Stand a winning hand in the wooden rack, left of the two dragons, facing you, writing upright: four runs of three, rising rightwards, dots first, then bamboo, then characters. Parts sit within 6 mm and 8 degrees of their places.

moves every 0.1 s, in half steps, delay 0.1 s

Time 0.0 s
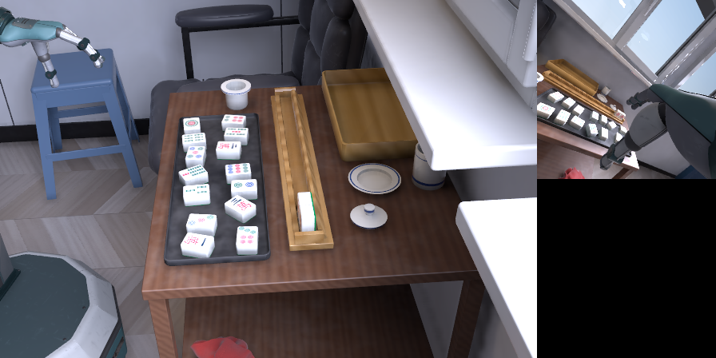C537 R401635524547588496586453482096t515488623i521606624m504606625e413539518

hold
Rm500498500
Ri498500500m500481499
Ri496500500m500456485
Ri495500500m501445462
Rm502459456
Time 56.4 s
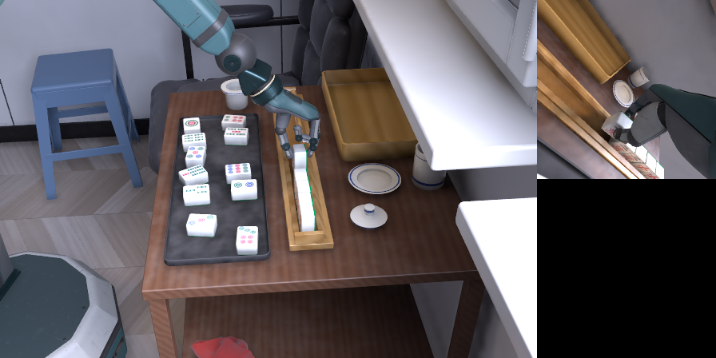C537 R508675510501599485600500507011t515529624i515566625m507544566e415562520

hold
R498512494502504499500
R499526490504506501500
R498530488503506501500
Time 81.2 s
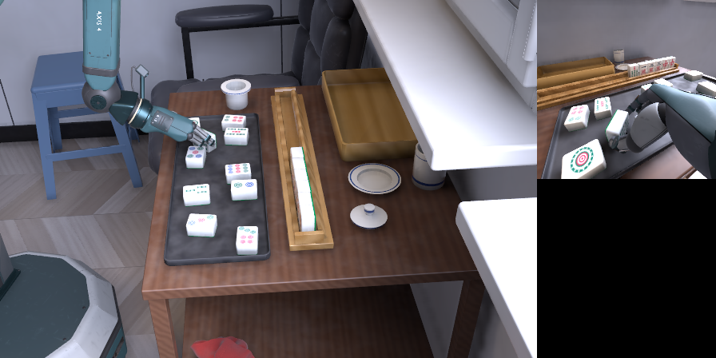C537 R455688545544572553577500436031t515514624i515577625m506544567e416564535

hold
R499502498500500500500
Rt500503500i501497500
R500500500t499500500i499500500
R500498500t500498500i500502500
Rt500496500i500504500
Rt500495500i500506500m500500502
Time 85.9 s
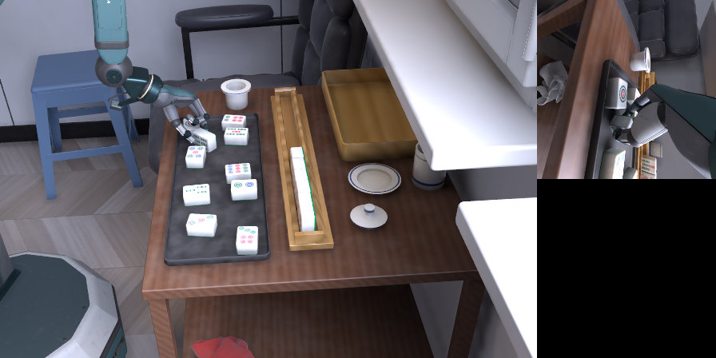C537 R453690551544581462566500575011t515528624i515566625m506543573e413556547

R517468500551564537500m500500497
R518474498553572532500m500500497
R517482494555576523500m500500497
R514486491554578515500
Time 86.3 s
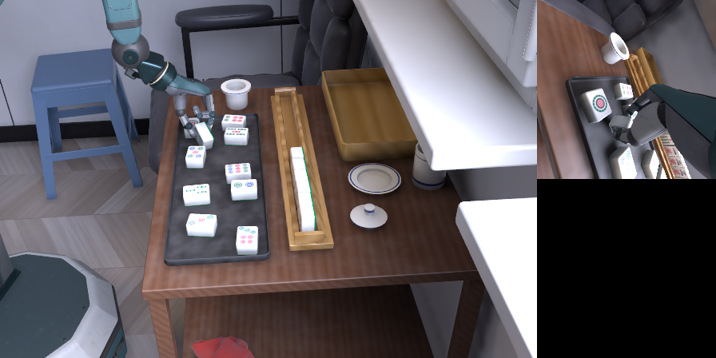C537 R455685552510598481591499542011t515529625i516566625m506544569e411546544

R511488490555578506500
R508492487554576498500
R505496484557574489500
R500500481559570482500
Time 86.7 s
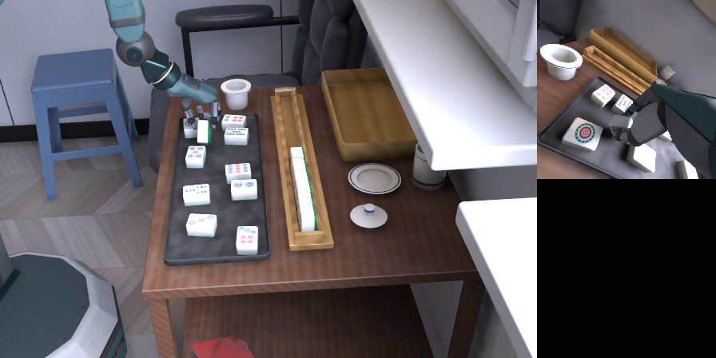C537 R457683551503598518599500487011t515529625i516566625m506544567e412545540

R493508481555562477500
R489514481548550475500
R487516481530530481500
R490514482506510494500
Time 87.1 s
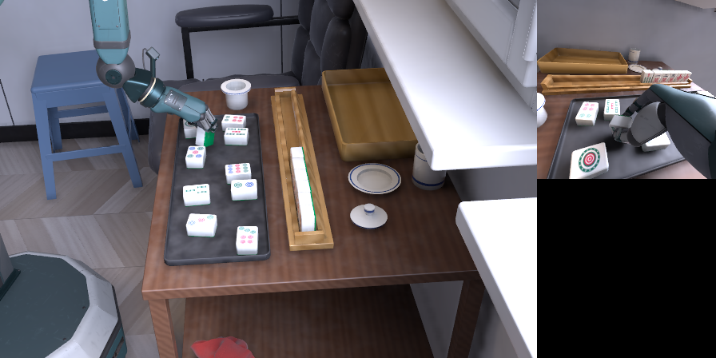C537 R457683549531582548584500446011t515529625i516566625m506544567e414554537

R497506492475480513500
R507500502447450529500
R510494509434432529500
R508494510436424522500
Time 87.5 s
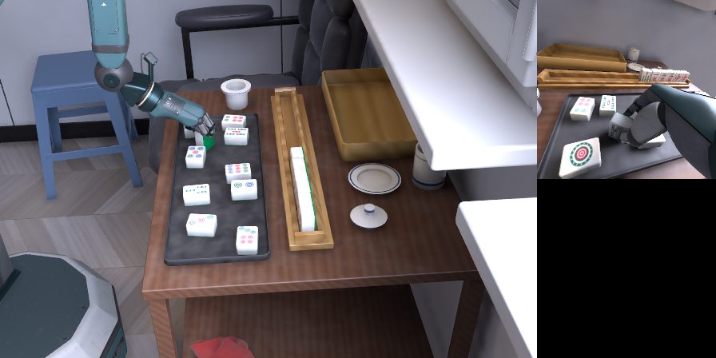C537 R456685547521590539590498456011t516529625i516566625m506544567e414552536

R506496511438420511500
R502498512439418502500
R498500513440418493500
R498494511445424487500
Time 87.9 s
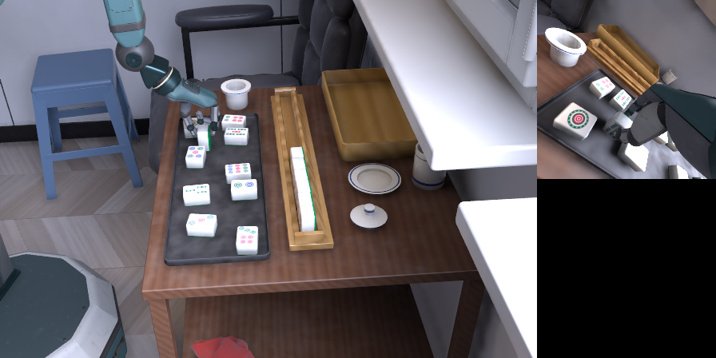C537 R456685547501600500599499511011t515529625i516566625m506544567e412546539

R502468506467452490500
R516444497488486496500
R543448483503508501500
R569470472508518504500
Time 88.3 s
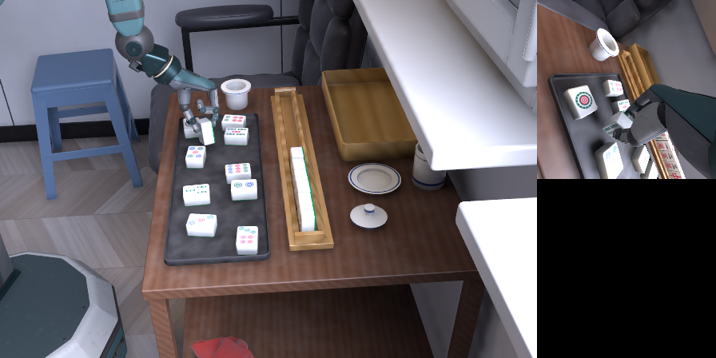C537 R458679547512596476589500545011t515529625i516566625m506544567e410541541

R589488465510522505500
R594496461510524505500
R596498458511524502500
R596498458511522502500
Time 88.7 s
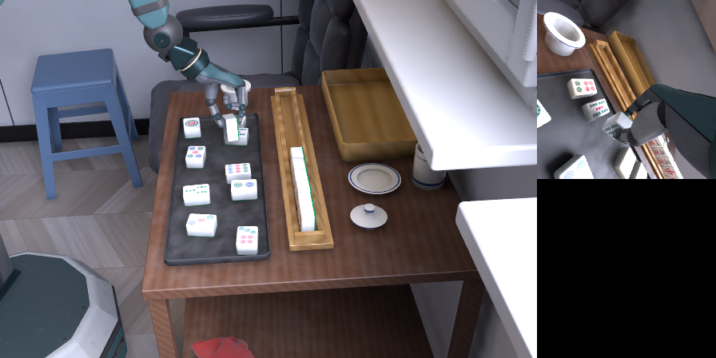C537 R474675541506598481595500532011t515529625i516566625m506544567e411541536

R598498460511522501500
R598498458511522501500
R596498458511522501500
R590498460510520499500
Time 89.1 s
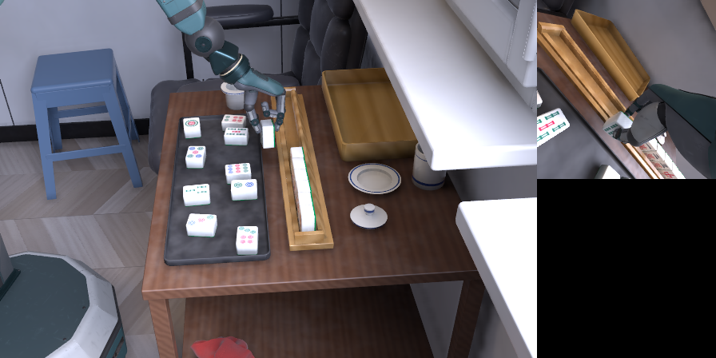C537 R494675534501599488599501516011t515529625i516566625m506544567e414551531

R557500476506512498500
R520500491
Rt501505499
R499498498
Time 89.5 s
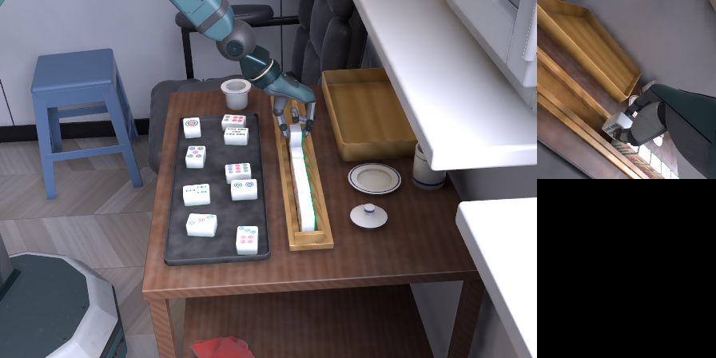C537 R507675529500600493600501507011t515529625i516566625m506544567e415560528

hold
hold
hold
hold
R499512496
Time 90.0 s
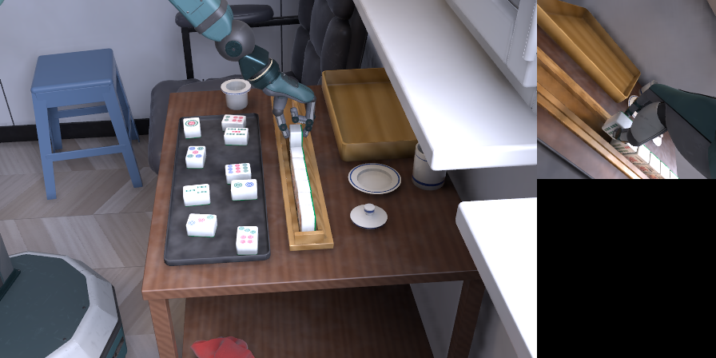C537 R507675528501600493600500507011t516529625i516566625m506544567e415560528

R500524494
R499528492
R499522492
R500518494
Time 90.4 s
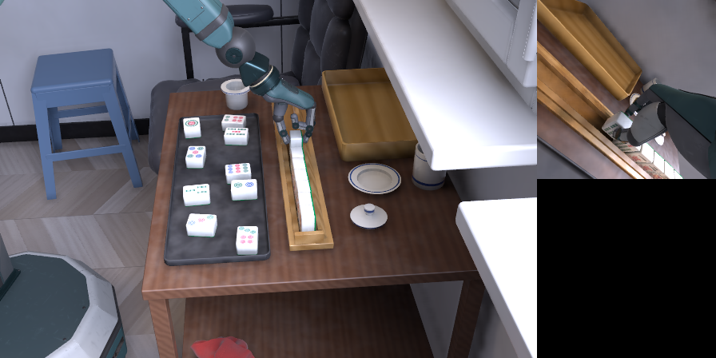C537 R507679527500600492600500507011t516529625i516566625m506544567e416564528

R498516494500500500500
R499510496
hold
hold
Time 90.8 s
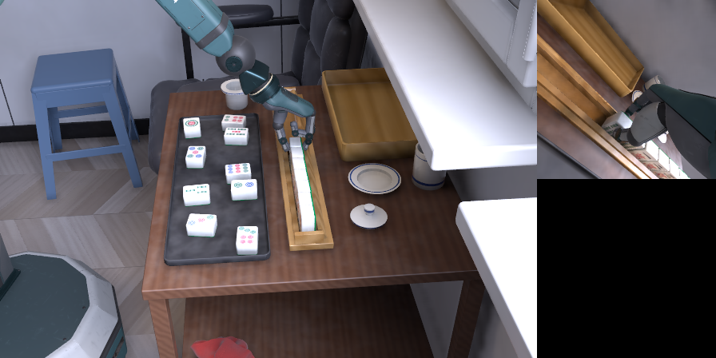C537 R507682526501600492600500506011t516529625i516566625m506544567e416566527

Rt501504499i500496499
R500500500t500501500i500499500
Rt500499500i500501500
R500498500t500497500i500503500
Rt500495500i500505500
R500494500t500483500i500516500m500500502
R493476505502502499500t500482500i500517500m500500505
R483456512504504501500i500512500m500500506
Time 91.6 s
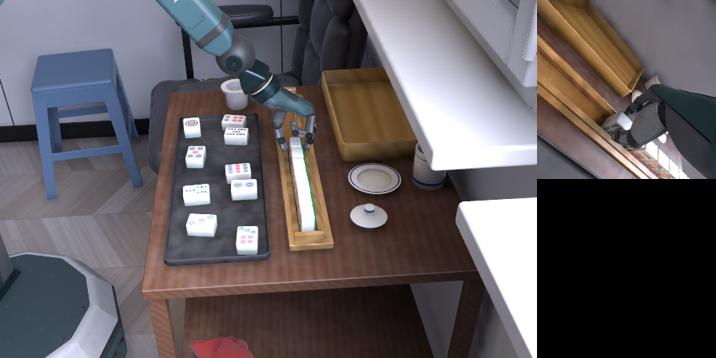C537 R506681526500600492600500506022t516522625i515573626m506544567e416566527

R461458528506506500500
R439476544511508501500m500500503
R424496556515510501500
R421510559515512501500
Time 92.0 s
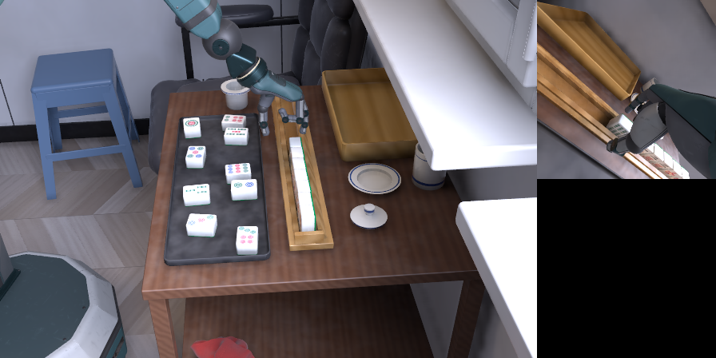C537 R499674532501600497600499502041t516508625i515585626m506543573e414553529

R421520559515510501500
R424528556515510501500
R430538554515510501500
R437544549513508500500
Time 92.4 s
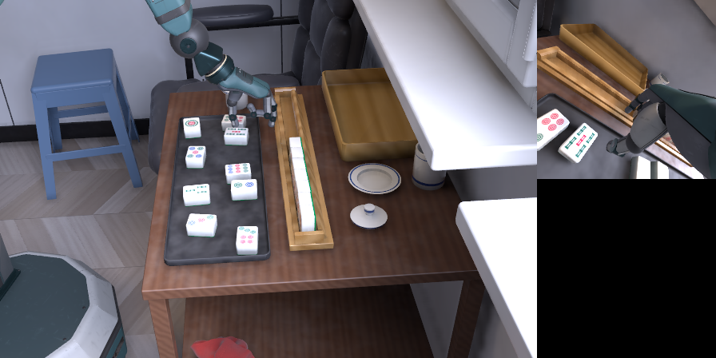C537 R483677544501600508600500495041t516507625i515585626m506543574e413547535

R460530531
R484512514
R499500503500500500500
hold
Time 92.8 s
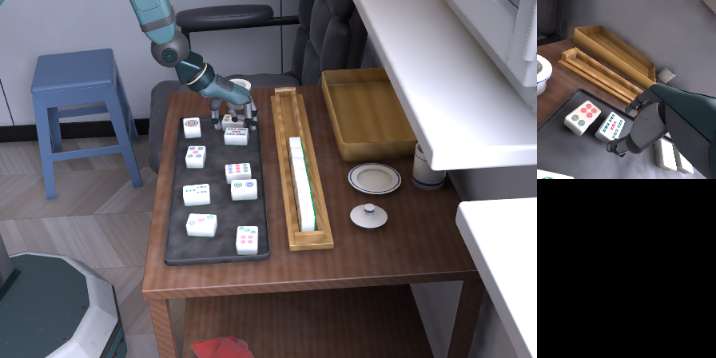C537 R474683550501599514600500491041t516507625i515585626m506543574e413550539

R500502500
R500514500
R500528500
R500536500
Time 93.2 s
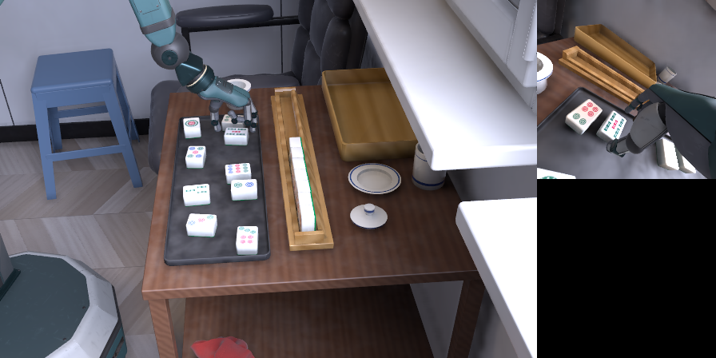C537 R474685550501599514600500491041t516507625i515585626m506543574e413551539

R500534500
R500520500
hold
hold
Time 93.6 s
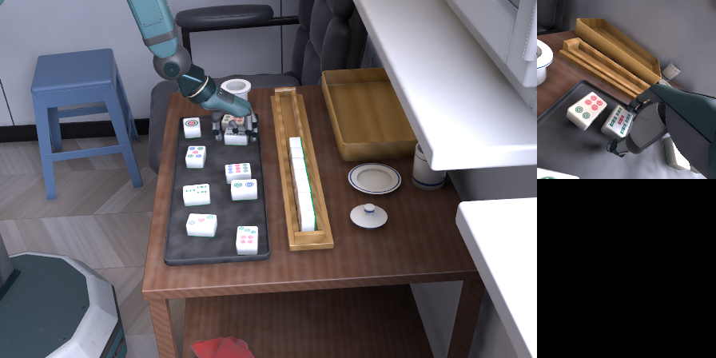C537 R474691551501599514600500492041t516507625i515585626m506543574e414556539

hold
Rt500504500i500497500
hold
Ri500496500
Rt500503500i500496500
Rt500503500i500496500
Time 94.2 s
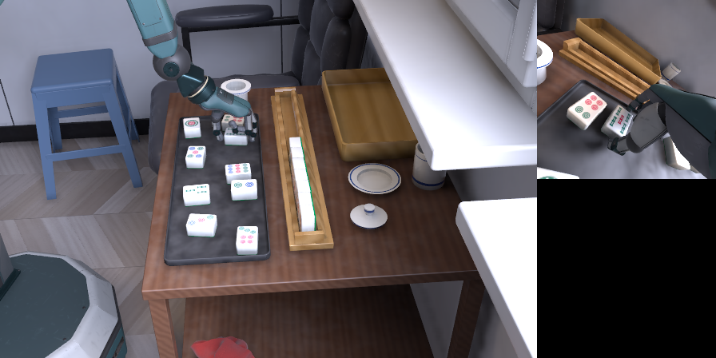C537 R474691551501599514600500491036t516511625i515582626m506543574e414556539

Rt500503500i500495500
Rt500503500i500495500
Rt500499500i500500499
Rt500503499i500496499m500500499
Rt500505499i500495499m500500497
R498502494514518497500
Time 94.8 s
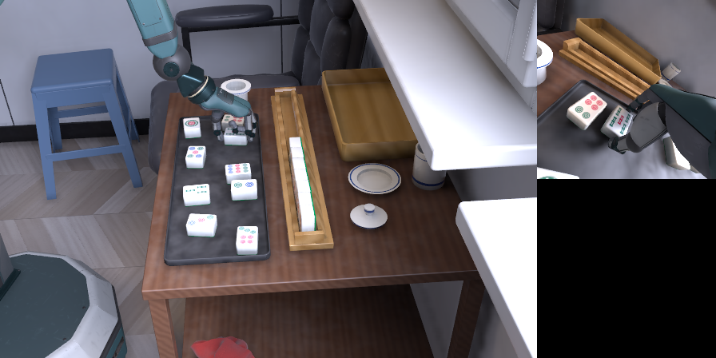C537 R474691551501599514600500491033t515513625i515578625m506543574e414556539

R493504481539550491500t500506500i501494500m500500497
R489508474559572480500m500500497
R486510473567574468500m500500497
R491500480542544479500m500500497
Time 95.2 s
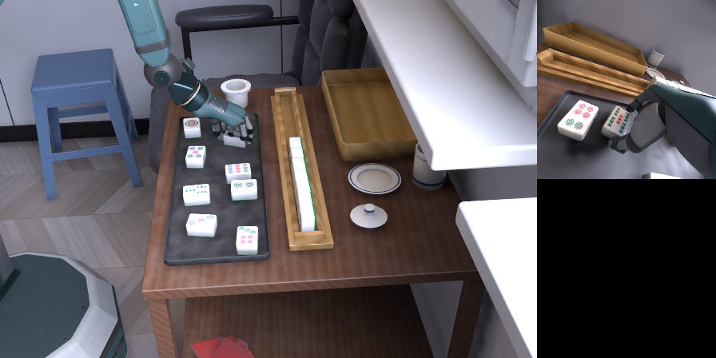C537 R473691548515593534593499462031t515514624i516577625m506543570e415559537

R501482489492494507500
R513472500451452523500
R514474504439432525500
R513482506439426519500
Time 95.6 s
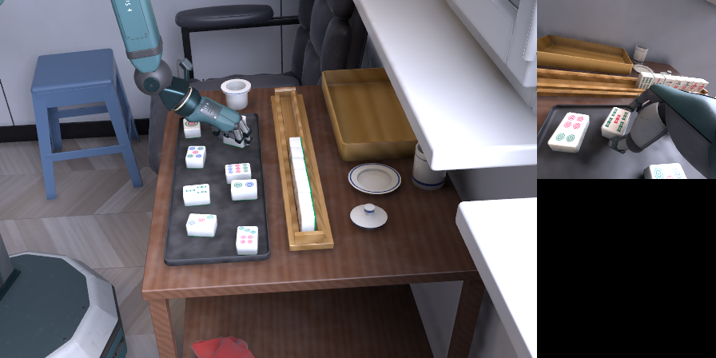C537 R473689546517592535591499459031t515514625i516577626m507543567e415557535

R511486509442424509500
R508490512443422501500
R505492513444422492500
R501496515445422483500
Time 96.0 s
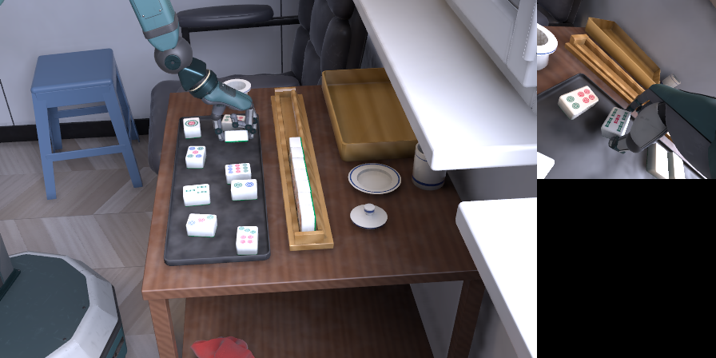C537 R475686546501600497599499512031t515514625i516577626m507543567e414552538

R496502514445426475500
R494508513446430466500
R489512512444436456500
R487514511454452459500
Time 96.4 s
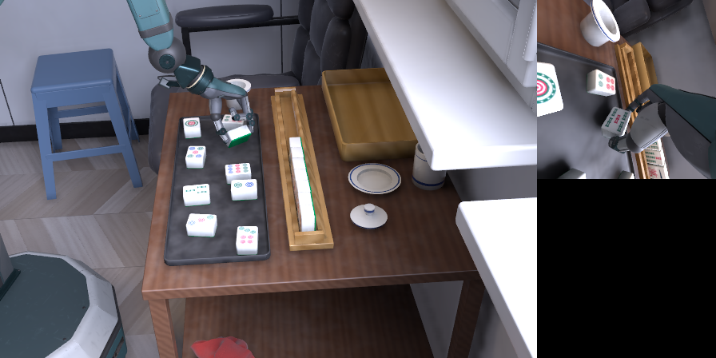C537 R476686548529589465579499562031t515514625i516577626m507543567e414554542

R483514512474472475500
R485510512490488491500
hold
R498504501
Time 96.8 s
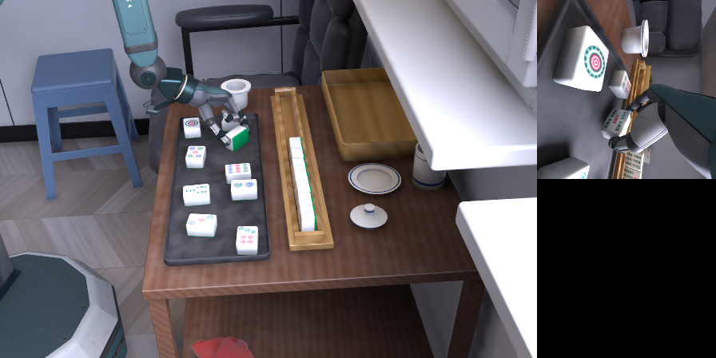C537 R474688550554572458561500579031t515514625i515577626m507543567e414560545

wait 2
R500500500t501503500i500497500
Rt501500500i500499500
Rt500498500i500502500
Rt500496500i500504500
R500498500t500494500i500507500m500500502
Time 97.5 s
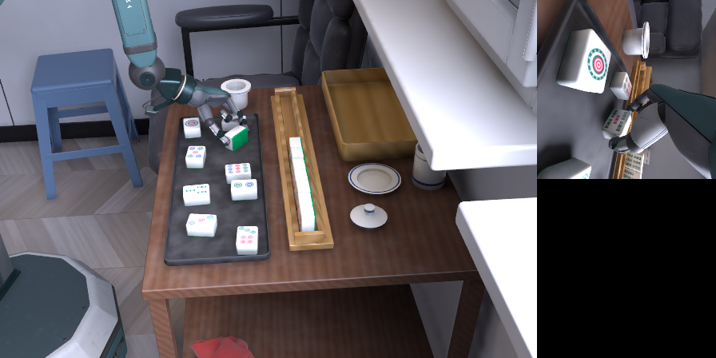C537 R474688550555572458561500579033t514513625i515578626m507543567e414560545

R502494499t500496500m500500504
R502474499506506506500t501499500m500500505
R503456497513512514500i500501500m500500504
R504458494526528527500m500500503
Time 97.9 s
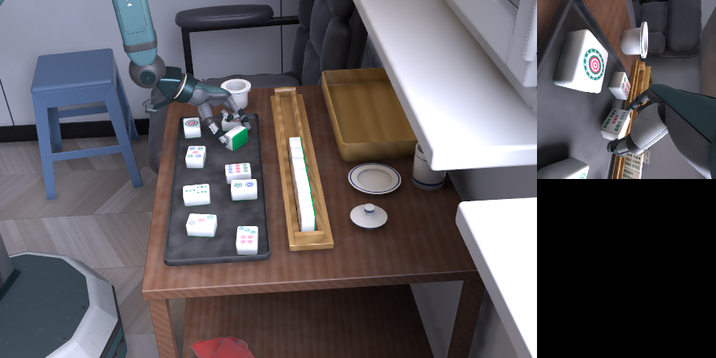C537 R474686550553574458562500578040t515508625i515584626m506543571e414558545

R507472491540544537500
R507486489550558540500
R507492489554568534500
R504496488555574525500
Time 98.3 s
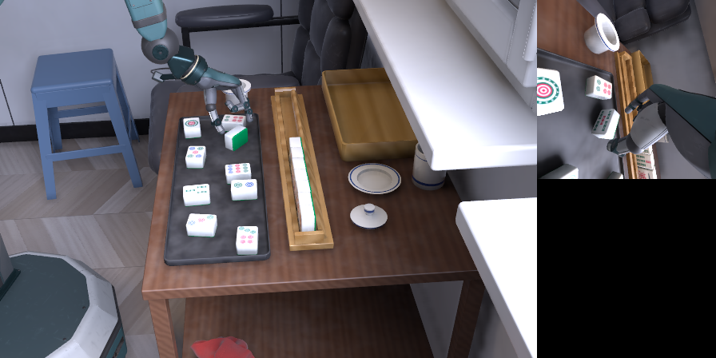C537 R474681549523592469582499557040t515509625i515585626m506543574e412548542

R503496484555578519500
R499500484556580510500
R494500483558580501500
R490502484558578491500
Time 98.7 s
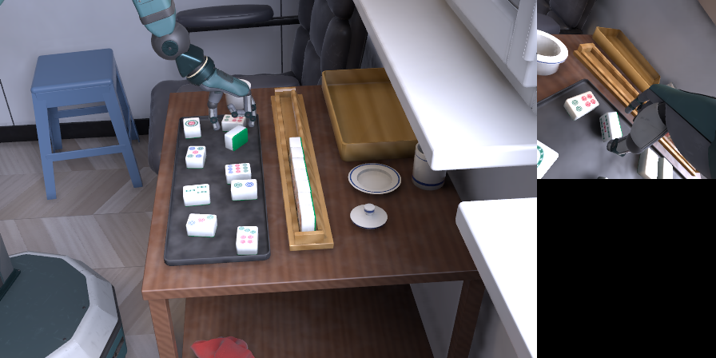C537 R473680547500600503600500505040t515509625i515585626m506543574e412546538

R488504483559574482500
R486508484562570472500
R487508487560560466500
R491506493540538476500
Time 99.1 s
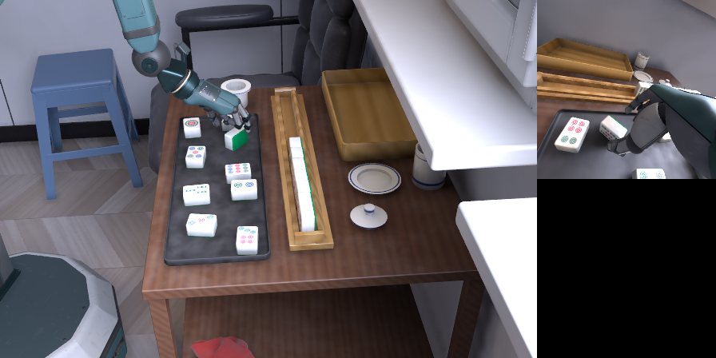C537 R472681546522589540588499453040t515509625i515585626m506543574e413550535

hold
R499500498
hold
R500502500t500505500i500495500
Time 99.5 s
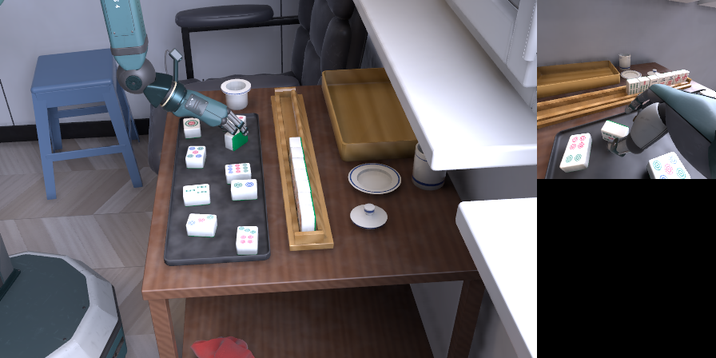C537 R471681545539577550579500439040t515509625i515585626m506543574e415555534

R500516500t500511500i500489500
R500534500t500511500i500489500
R500542500t500502500i500497500
R498542501t500505499i501495499m500500497
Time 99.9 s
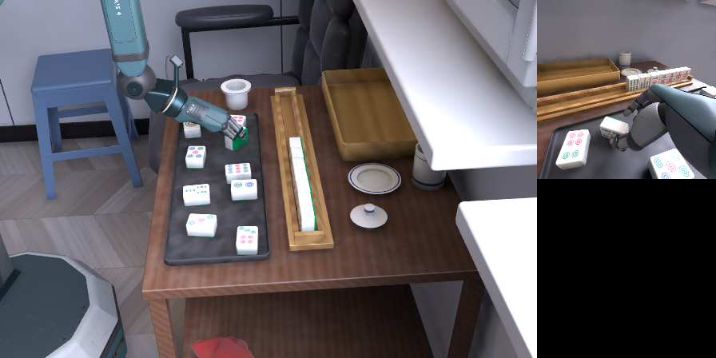C537 R472685545538578550579500439025t515518625i515574626m506543574e415558534

R498526501t500499500i500497500m500500501
Rt500503499i500493499m500500499
Rt500501500i500501500m500500502
Ri500502500
Rt500504500i500496500
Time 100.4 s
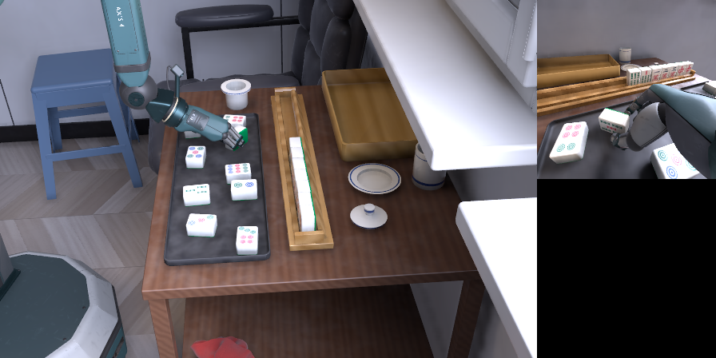C537 R471690545539578550579500439021t516520624i515571625m507543573e416564534

Ri500496500
Rt500504500i500495500
Rt500503500i500496500
R500500500500500500500t500503500i500496500
Rt500503500i500495500
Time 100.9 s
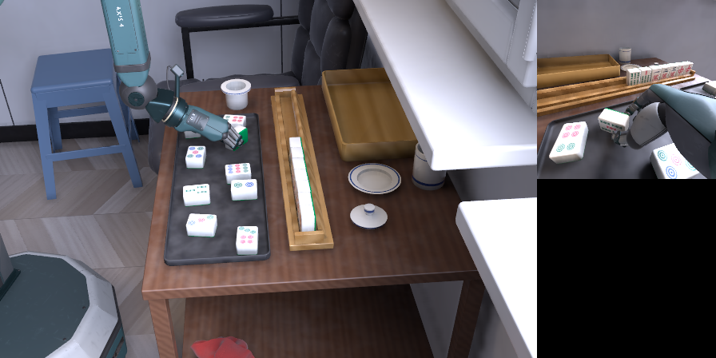C537 R471690545539578550579500439015t516525624i516567625m507543574e416564534

Rt499504500i500495500
Rt500501500i500498499
Rt500504499i501495498m500500498
Rm500500497
R502496499495496504500t500506499i500494499m500500497
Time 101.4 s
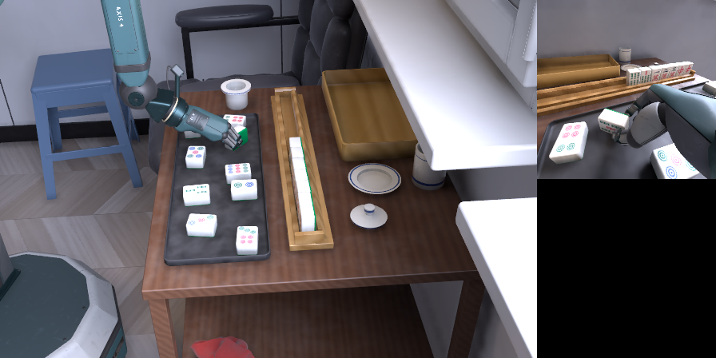C537 R471690545539578550579500439012t516526624i515564625m507543574e416564534

R508482499474478515500i500495499m500500497
R515468501451454530500m500500497
R516466503439438532500m500500497
R516472505438430523500
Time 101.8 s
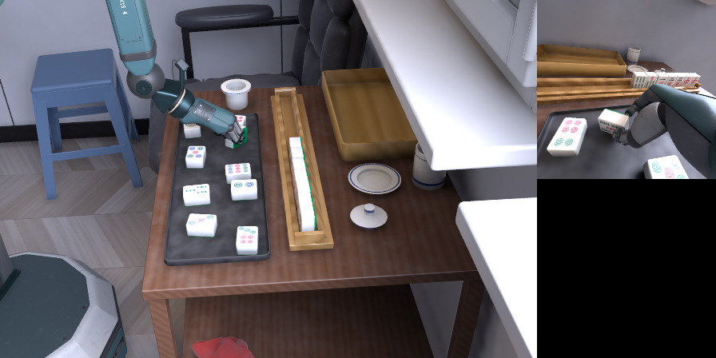C537 R472687545523589540588499452012t515526624i515564625m507543570e415556534

R516480509441426514500m500500498
R513486513443422507500
R512488515444422498500
R507492514444422490500
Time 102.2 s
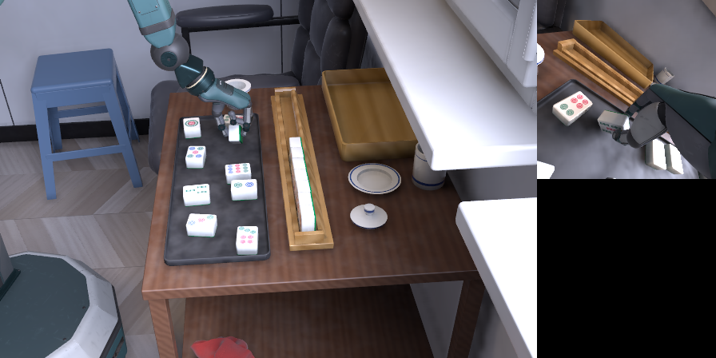C537 R475683545501600503600499503012t515526624i515564625m507544567e413549536

R501498516445424481500
R496504518446428472500
R491510518448434465500
R487512517453446463500
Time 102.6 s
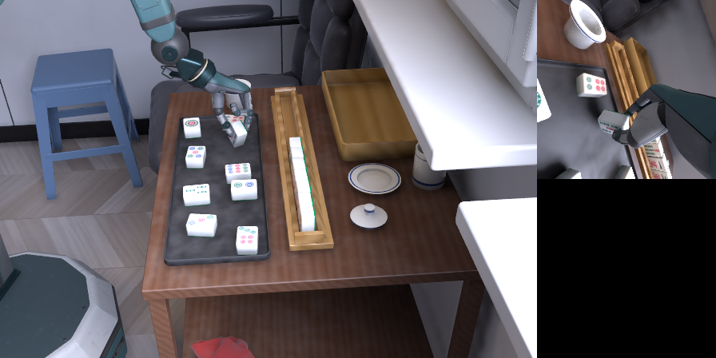C537 R476682547521593469584499555012t515526624i515564625m507544567e413550541

R484512514473466476500
R486512513494490494500
R496506506521520518500
R506500498542548536500
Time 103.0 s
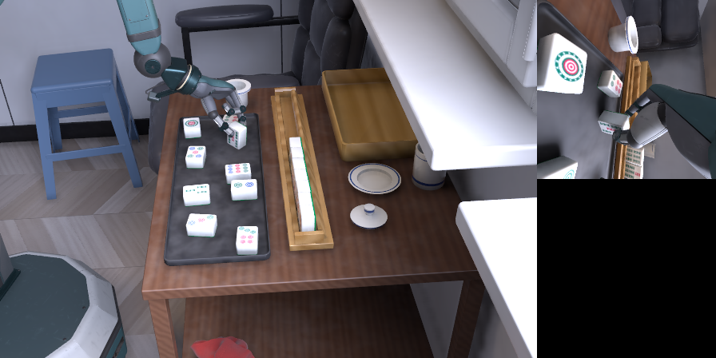C537 R474684549546579459567500574012t515526624i515563625m507544567e413554544

R511496494554564539500
R508496493556572534500
R506496492557576523500
R505498490556578515500
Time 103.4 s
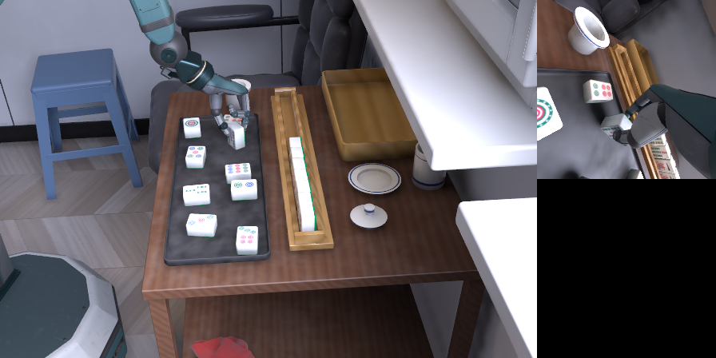C537 R474685549511597479591499541012t514526624i515563625m507544567e413551541

R502500489555578506500
R500496487553572501500
R505468490533546497500
R520440491510514499500
